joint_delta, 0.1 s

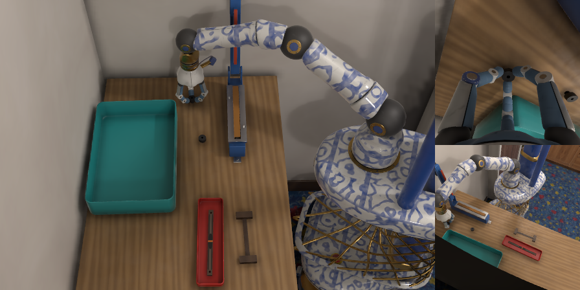R joints 16 58 32 52 -28 75 -106, 677 -23 28, 1 1 -100, -44 90 0, 20, tips 0 -17 147, 16 10 146, -16 9 147. Torso joints 399. Camera 159 1132 1448, 21 -56 -80, -94 -33 -2

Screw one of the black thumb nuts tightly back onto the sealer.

R499492502493503514498484t500511495i487492493m514492493
